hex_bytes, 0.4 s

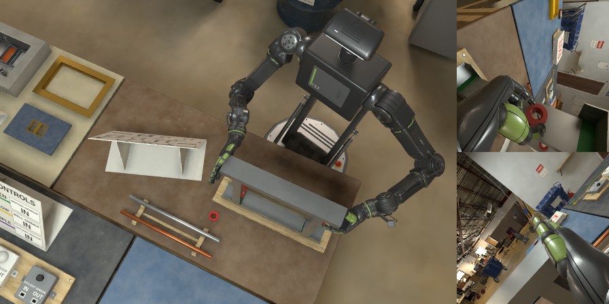R 38 1355 465, 47 0 -88, -88 0 -47, 30, tips 56 104 74, 27 144 97, 4 154 102, -17 145 97, -39 121 88. L 349 1453 319, -94 -33 9, 31 -71 63, 23, tips 15 -20 124, 15 -71 125, 6 -45 62, -10 -43 56, -22 -42 51. Base. Camera 1710, 0 93 37, 100 0 0

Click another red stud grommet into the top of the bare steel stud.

800800800800800800B13800800800800800800800800800800800800800800800823801839802844816EC1800800800800800800800800800800800800800800800800800800
